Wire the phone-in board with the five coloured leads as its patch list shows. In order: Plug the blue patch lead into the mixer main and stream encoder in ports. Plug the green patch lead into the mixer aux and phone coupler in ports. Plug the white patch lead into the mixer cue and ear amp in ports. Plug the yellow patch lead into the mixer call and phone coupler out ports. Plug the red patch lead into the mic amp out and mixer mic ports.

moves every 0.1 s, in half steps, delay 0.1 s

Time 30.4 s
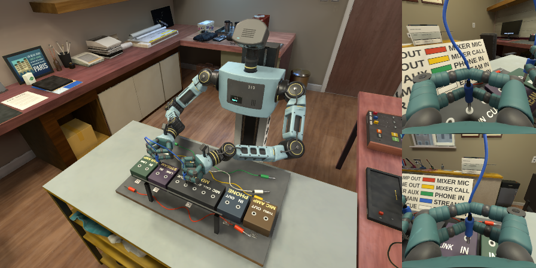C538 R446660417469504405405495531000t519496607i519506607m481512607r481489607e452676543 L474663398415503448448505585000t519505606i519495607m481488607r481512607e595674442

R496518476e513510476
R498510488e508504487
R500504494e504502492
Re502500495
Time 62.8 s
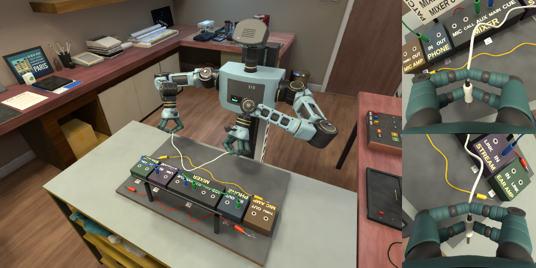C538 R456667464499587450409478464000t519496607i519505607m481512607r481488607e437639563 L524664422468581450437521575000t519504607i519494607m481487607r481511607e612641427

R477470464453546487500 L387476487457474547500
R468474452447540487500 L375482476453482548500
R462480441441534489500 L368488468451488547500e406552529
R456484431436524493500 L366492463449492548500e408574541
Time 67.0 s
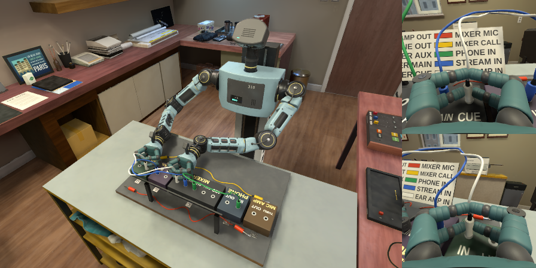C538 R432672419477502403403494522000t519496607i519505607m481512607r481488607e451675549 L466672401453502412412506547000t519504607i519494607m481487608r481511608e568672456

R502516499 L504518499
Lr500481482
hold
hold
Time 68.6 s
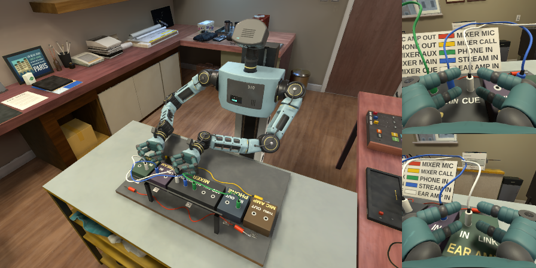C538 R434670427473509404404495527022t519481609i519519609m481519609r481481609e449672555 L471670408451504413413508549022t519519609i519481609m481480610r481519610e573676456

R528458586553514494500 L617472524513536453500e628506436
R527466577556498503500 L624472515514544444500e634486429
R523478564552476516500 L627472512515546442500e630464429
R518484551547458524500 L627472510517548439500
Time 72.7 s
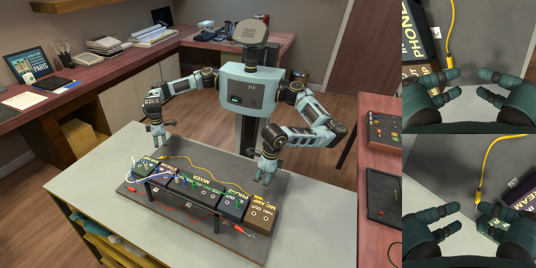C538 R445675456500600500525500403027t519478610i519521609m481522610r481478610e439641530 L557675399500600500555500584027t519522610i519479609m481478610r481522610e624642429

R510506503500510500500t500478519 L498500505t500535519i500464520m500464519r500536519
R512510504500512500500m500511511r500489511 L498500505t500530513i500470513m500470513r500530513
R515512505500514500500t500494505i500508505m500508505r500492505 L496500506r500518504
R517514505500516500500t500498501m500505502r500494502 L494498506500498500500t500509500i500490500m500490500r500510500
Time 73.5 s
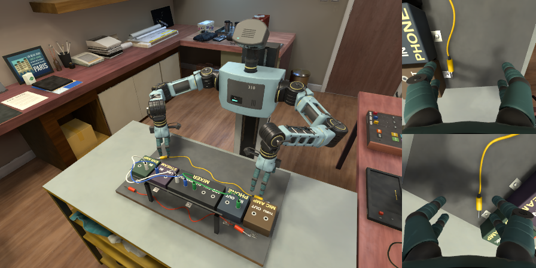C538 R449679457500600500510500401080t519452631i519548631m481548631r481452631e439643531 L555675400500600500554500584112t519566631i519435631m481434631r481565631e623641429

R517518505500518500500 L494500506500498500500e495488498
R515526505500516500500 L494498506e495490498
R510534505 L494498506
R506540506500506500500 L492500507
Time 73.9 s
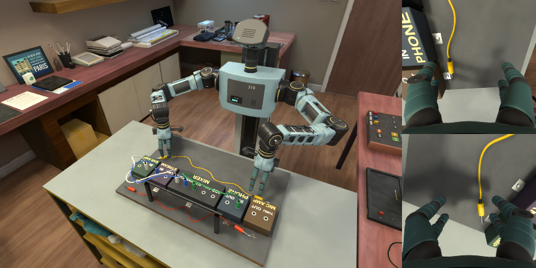C538 R451682458500600500502500400080t519452631i519548631m481548631r481452631e439644531 L554675401500600500554500584112t519566631i519434631m481434631r481566631e623638428

R503540509 L490504508
R504530522 L490514508500498500500
R503516533 L492528507
R503506544 L496540506
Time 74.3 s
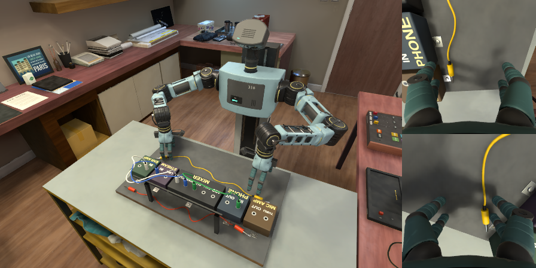C538 R452688460500600500499500400080t519452631i519548631m481548631r481452631e439646533 L552676401500600500553500585112t519566631i519434631m481434631r481566631e622638428

R501500546 L499548504
R502500542 L501552502
R503500537 L503552503
R501500527 L508542512
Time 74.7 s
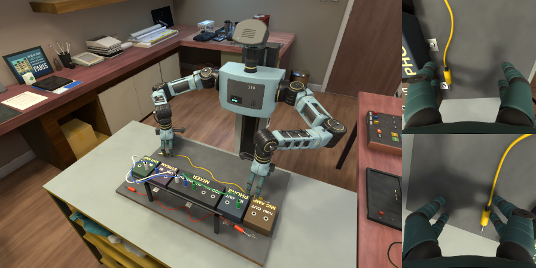C538 R452689466500600500499500400080t519452631i519548631m481548631r481452631e438646540 L552684402500600500553500585112t519566631i519434631m481434631r481566631e622641429

R500498519 L514528523
L522514532
R502496506 L524506538
R501492497 L525502542
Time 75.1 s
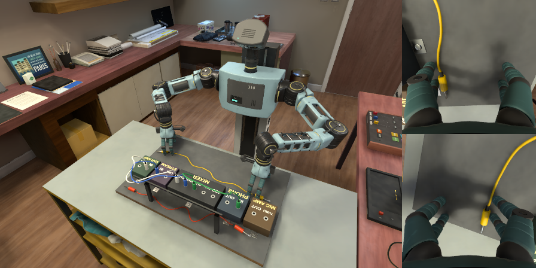C538 R452689469500600500499500400080t519452631i519548631m481548631r481452631e437646543 L553688404500600500553500585112t519566631i519434631m481434631r481566631e625644430

R502484489 L525500542
R501474478 L527500541
R501468474 L528500543
R501472478 L528500543
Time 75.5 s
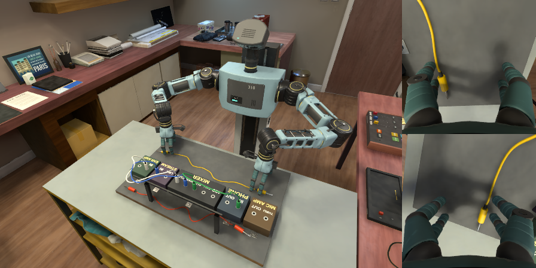C538 R452686467500600501499501400080t519452631i519548631m481548631r481452631e437646541 L558689411500600499553500585112t519566631i519434631m481433631r481566631e631644431

L525498542
L522498537
L520498531
L514500523
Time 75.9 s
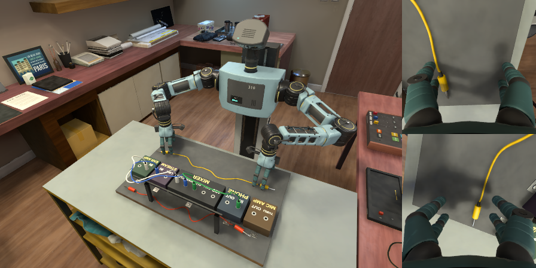C538 R452683465500600501499501400080t519452631i519548631m481548631r481452631e438645538 L561689417500600500553500585112t519566631i519434631m481433631r481566631e636644433

L510500516
L505500509
L504498505
L499492498
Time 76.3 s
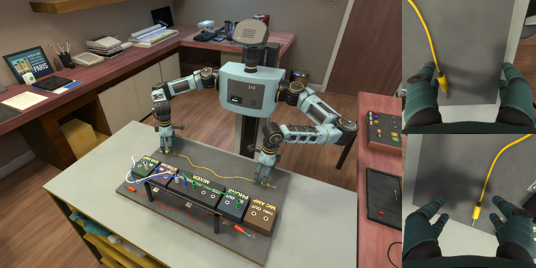C538 R452683465500600501499501400080t519452631i519548631m481548631r481452631e438645538 L563689420500600500553500585112t519566631i519434631m481433631r481566631e638644434

L495484493
L490474482
L486468477
L487474481
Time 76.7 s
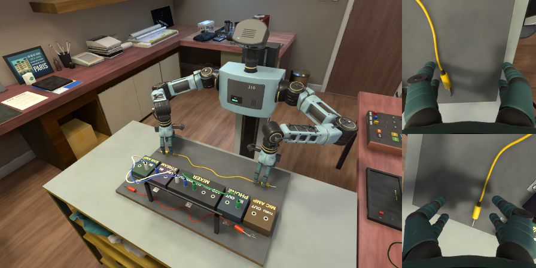C538 R452683465500600501499501400080t519452631i519548631m481548631r481452631e438645538 L562686418500600500553500585112t519566631i519434631m481433631r481566631e637643434

hold
L497492499
hold
hold
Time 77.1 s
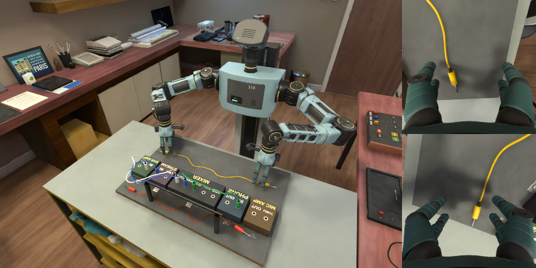C538 R452684465500600501499501400080t519452631i519548631m481548631r481452631e438645538 L561684416500600500553500585112t519566631i519434631m481433631r481566631e634643432

hold
hold
R501502497500504500500t500508493i500490490m500490490r500510490 L499502498t500488500i500512500m500513500r500488500
R500506494500508500500t500515486i500487487m500487487r500513487 L498502494500498500500
R501512485500518500500t500517483i500483483m500483483r500518483 L493506487500494500500t500488500i500511500m500512500r500489500e492496496
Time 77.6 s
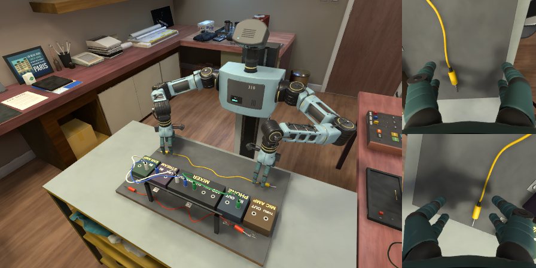C538 R452684465500600501499501400075t519454629i519546630m481545630r481454630e438645538 L561683416500600500553500585110t519563631i519436632m481436631r481564631e634642432

R500520477498524501500t500513486i500487486m500487486r500513486 L491508482500490500500t500489500i500510500m500511500r500489500
R500534475498526501500t500509491i500490490m500490490r500510490 L484512474500486500500t500488496i500511500m500512498r500489499
R501544478498524501500t500508496i500491494m500491494r500508494 L483516470500484500500t500488491i500511496m500512493r500489495
R500544487500516500500t500503498i500491497m500492497r500508497 L480522469498484501500t500483483i500510491m500513487r500488488
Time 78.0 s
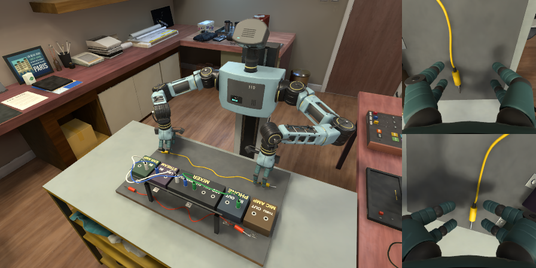C538 R452686462500600500490500401041t519472612i519529614m481529614r481471614e439646535 L560685414500600500550499587083t519548631i519449632m481450631r481551631e633642432

R500538494t500504499i500497498m500498498r500503498 L484524474498486501500t500486484i500515483m500516483r500483482
R502526499t500504499i500496499m500496499r500504499 L489526481498490501500t500489488i500515484m500513486r500486485
R501514502498502501500t500504498i500494497m500494497r500506497 L493526487t500492493i500512487m500509489r500490488
R501506502t500502500i500498500m500497500r500502500 L495526493501496502500t500491497i500509491m500508494r500492493
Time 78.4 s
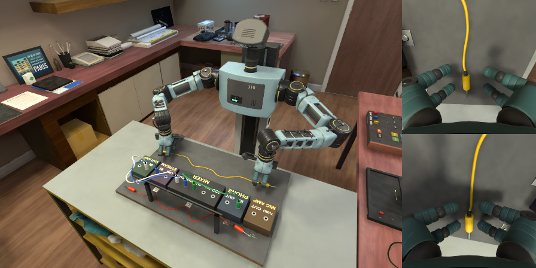C538 R451693460500600501481501402026t519479609i519521609m481522609r481479609e439649534 L556689409500600500542500591044t519528612i519468618m481470615r481531616e629644431

R501502502t500504498i500494497m500494497r500506497 L499524498t500497499i500508495m500508497r500492496
Rt500500501i500501501m500501501r500499501 L500520500t500496499i500507497m500503498r500497498
L500514500t500498500i500502499m500504499r500495499
L501510502t500498499i500502499m500503499r500497499
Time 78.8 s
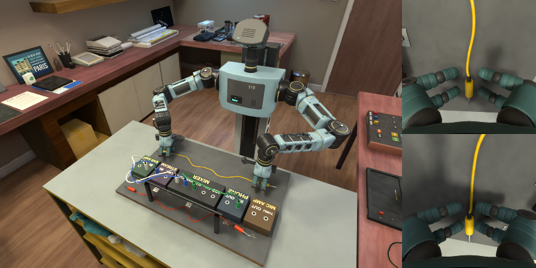C538 R451694460500600500480500402017t519483608i519516607m481516607r481483607e439649535 L556693408500600501540499592027t519521609i519478609m481478610r481522609e629645431

L501506502t500495497i500507496m500508496r500492496
Lt500498499i500503499m500503499r500497499
Lt500501501i500501501m500500501r500500501
hold
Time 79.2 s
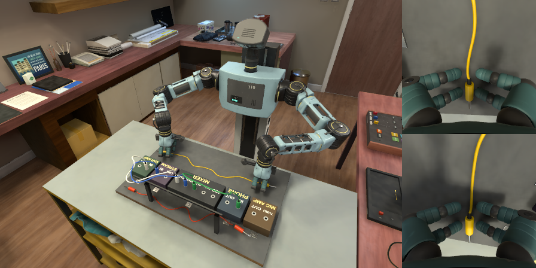C538 R451694460500600500480500402021t519481609i519519609m481519609r481481609e439649535 L556694408500600501540500592018t519517607i519483607m481483607r481517607e629646431

hold
R503506501t500505500i500495500m500495500r500505500 L501506502500498500500t500495501i500504501m500504501r500496501
R503510501500502500500 L501510502t500495500i500505500m500505500
R503512501t500505500i500495500m500495500r500505500 L501510502t500495500i500505500m500505500r500495500
Rt500505500i500495500m500495500r500505500 L501510502t500495500i500505500m500505500r500495500
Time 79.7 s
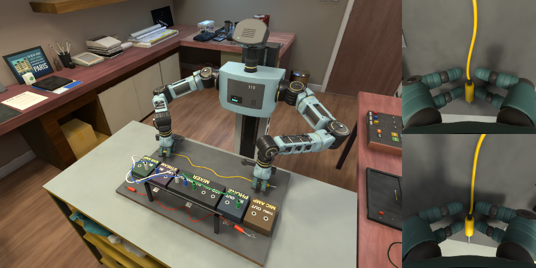C538 R452694460500600500480500402017t519484609i519517609m481517609r481483609e439649535 L556694408500600501540500592017t519516609i519483609m481483609r481517609e629646431

R502508499t500505500i500495500m500500501 Lt500495500i500505500m500500501r500495500
Rt500505500i500495500r500499500 Lt500495500i500505500m500499500r500501500
Rt500505500i500495500 L500510500500500500500t500495500i500505500r500501500
Rt500505500i500495500 Lt500495500i500505500
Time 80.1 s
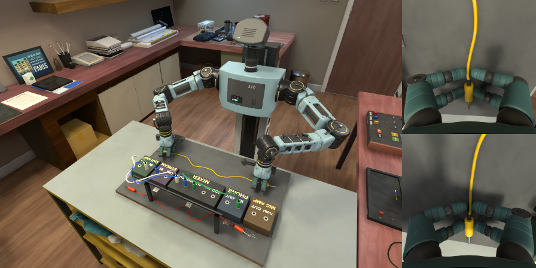C538 R452695460500600500479500402004t519491609i519511609m481514609r481486609e440649535 L556695408500600500539500592004t519509609i519489609m481486609r481514609e628646431

Rt500504501 Lt500495501
Rt500505501i500495501 Lt500495500i500505500
Rt500503500i500500501 Lt500500499i500501500
Rt500505496i500491494m500491495r500509496 Lt500495496i500509494m500509495r500491495
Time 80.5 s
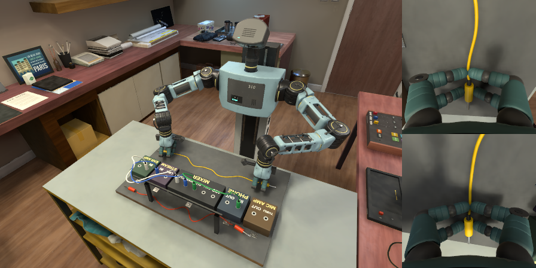C538 R452695460500600499479500402000t519494609i519509609m481514609r481485608e440649535 L556694408499600500539500592000t519506609i519490609m481485608r481515608e629646431

Rt500510490i500483486m500483487r500517488 Lt500490490i500516486m500517487r500483487
Rt500513486i500479479m500479480r500521481 Lt500486487i500520480m500520482r500480482
Rt500512488i500480481m500480482r500519483 Lt500488489i500519482m500519484r500481484
Rt500512490 Li500518484m500518485
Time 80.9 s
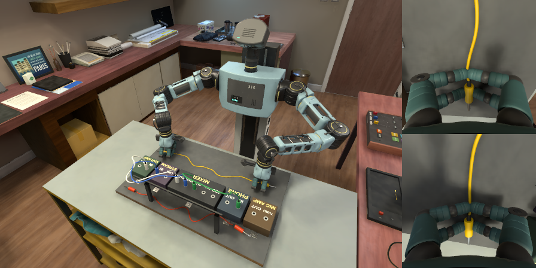C538 R452695459500600500479500402000t519496607i519507607m481511607r481488607e440650534 L556695408500600500539500592000t519504607i519493607m481488606r481512606e629646431

Ri500482483m500481484
R501498502 L501500502
R501490502 L501490502
R501472502500502500500 L501472502
R503446501 L500446500498498501500
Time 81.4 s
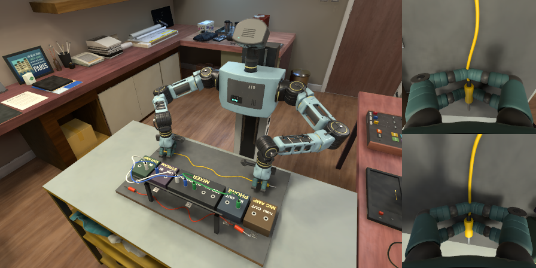C538 R452695459500600500479500402000t519496607i519507607m481511607r481488607e440649534 L556695408500600501539500592000t519504607i519493607m481488606r481512607e629646431

R508426497495512498500m500481483 L501426502496490506500
R518416491486524496500 L500414500493478515500
R526424484478538493500e494480506 L500420500489464523500
R535440479471550491500 L497436499485454531500
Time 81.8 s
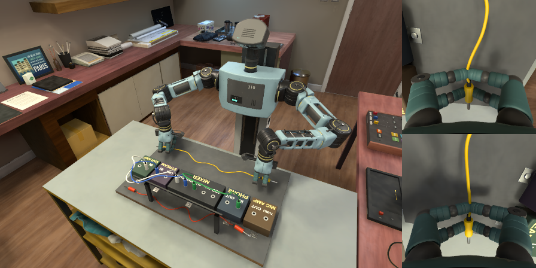C538 R453685459501600497474498403000t519496607i519507607m481511607r481488607e439647534 L555685408497600498535502594000t519504607i519493607m481488607r481512607e629643431

R539456478469556490500 L497450499482448534500
R543466476469558490500 L495460498483446536500e545488518
R541470477469558490500 L496462499483446536500
R540470475466558489500 L496464499483446536500
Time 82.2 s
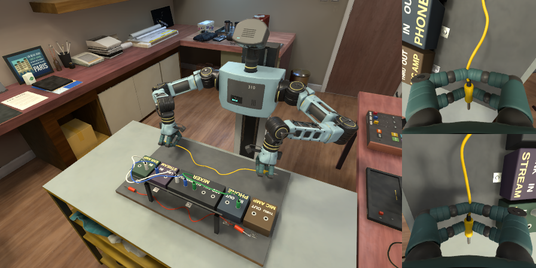C538 R458677455502598481448485416000t519497607i519507607m481511607r481488607e438645536 L555676407482597487508515599000t519504607i519494607m481488607r481512607e636641433

R542470475466558489500 L496464499481446536500
R542470475466558489500 L496464499481444536500
R543470476466558489500 L494464500481444536500
R542470475466560489500 L494464500483444536500
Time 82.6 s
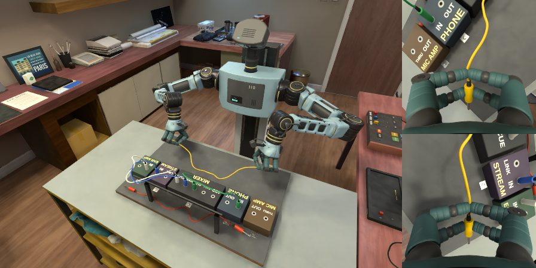C538 R465672450499593464423476441000t519496607i519506607m481511607r481488607e438646537 L553670406470590470474523594000t519504607i519494607m481488607r481512607e643640436

R542470475466560489500 L493464498481446536500i500517483
R544470474466560489500 L490466495481448536500
R544470474467558490500 L485468486478452540500
R544470474465558491500 L479472476473456544500
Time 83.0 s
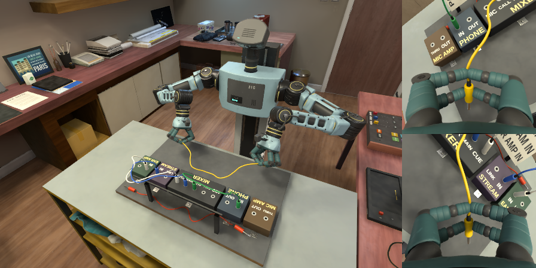C538 R470668446491587451409473469000t519497607i519506607m481511607r481488607e439648534 L552665405465581454447524581000t519504607i519494607m481488607r481512607e645640438

R544472469463558492500e522510443 L470476462468464547500
R547472460461554491500 L462484448464472549500
R550474444455548493500 L455488433459480551500
R552478424447540495500 L452492424456486550500e485536499
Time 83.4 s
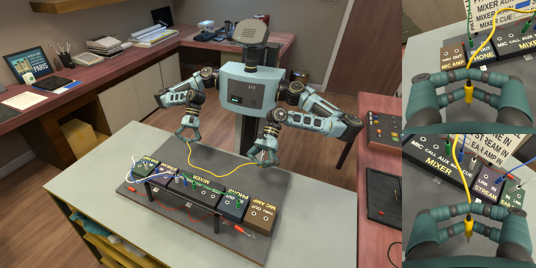C538 R478663440476576439403476509000t519497607i519506607m481511607r481488607e443650525 L548660399460562432423517561000t519504607i519494607m481488607r481512607e644643438

R554482407441532502500 L449494421453490548500
R555486391436522506500 L447496421453492548500e468562501
R554490381434514511500 L451498426455494546500e460578506
R553492375431510514500e575548442 L456498437461494539500e455584512
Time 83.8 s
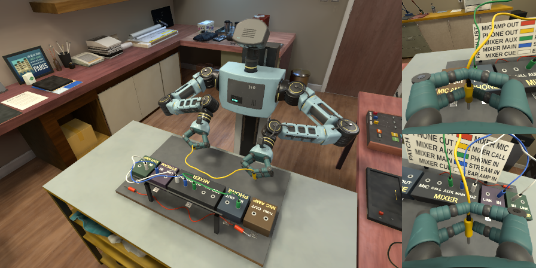C538 R484660428464559428407483532000t519497607i519506607m481511607r481488607e451654513 L541658388454536419415510552000t519504607i519494607m481488607r481512607e641649437

R552494371431508516500e592568448 L467500450468494530500e458574513
R552496371431506516500e610582452 L477500466478496521500e467560514
R540504380440504515500e613578464 L486502479485498512500
R523516396455502512500e601564475
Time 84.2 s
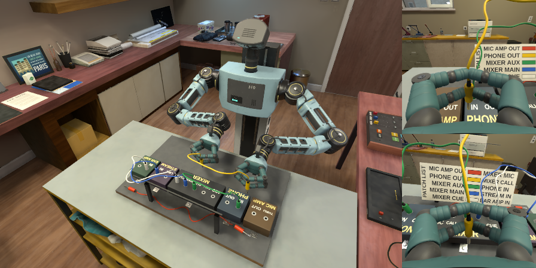C538 R493657405455523414411492545000t519496607i519506607m481511607r481488607e464662504 L533657376452507412412501548000t519504607i519494607m481488607r481512607e634661439

R503526418472502510500e582548486
R490532442e560536496 L499498503498500501500
R484530461e542526500 L499498503
R483522476e529518503
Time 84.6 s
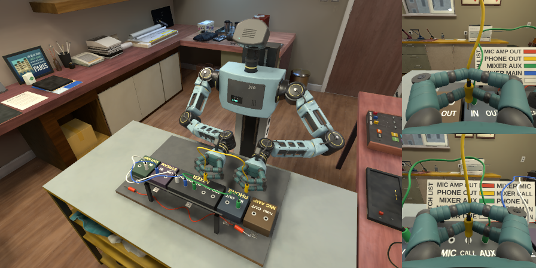C538 R496659390452504412412497547000t519496607i519506607m481511607r481488607e479671500 L533658375452503412412500548000t519504607i519494607m481488607r481512607e633664440

R487514488e518512502
hold
hold
hold
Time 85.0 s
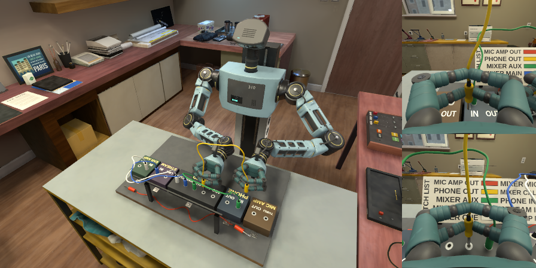C538 R494662386453502412412497547000t519496607i519506607m481511607r481488607e483674500 L532658375452503412412500548000t519504607i519494607m481488607r481512607e633664440

hold
hold
hold
R497498503 L499496503
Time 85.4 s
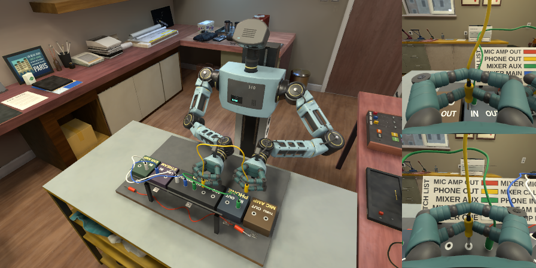C538 R494662386453502412412496547000t519496607i519506607m481511607r481488607e483674500 L532658375453503412412500548000t519504606i519494607m481488607r481512607e633664440

hold
R497498503
hold
hold
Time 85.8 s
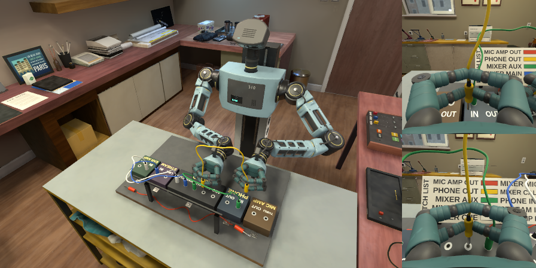C538 R494662386453502412412496547000t519496607i519506607m481511607r481488607e483674500 L532657375453503412412500548000t519504606i519494607m481488607r481512607e633664440

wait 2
R499500503
R501504504e510508503
R501508504e515514505
R501512504e518518509
R499516504e518518509
R499520503e518516509
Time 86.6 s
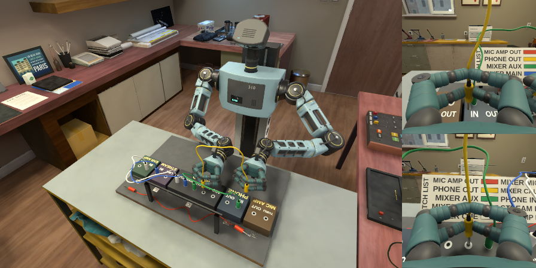C538 R494663386453502412412496547000t519496607i519506607m481511607r481488607e484675501 L532657375453503412412500548000t519504606i519494607m481488607r481512607e633664440

R499522503e516516509
R499524503e516516509
R497526503e517516511
R498524505e517516511
